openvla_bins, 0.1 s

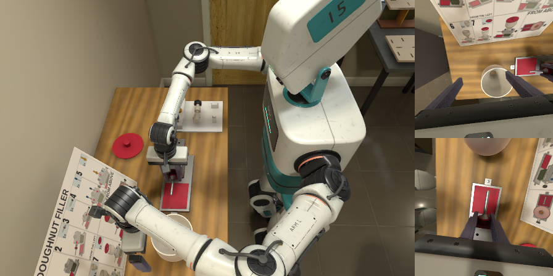R -124 144 1079, 4 60 80, -100 -1 6, 34. L -165 292 823, 4 60 80, -3 -80 60, 128. Base. Camera 1864, -4 -60 -80

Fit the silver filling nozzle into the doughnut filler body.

128 128 128 128 128 128 96 128 128 128 128 128 128 255 128 128 128
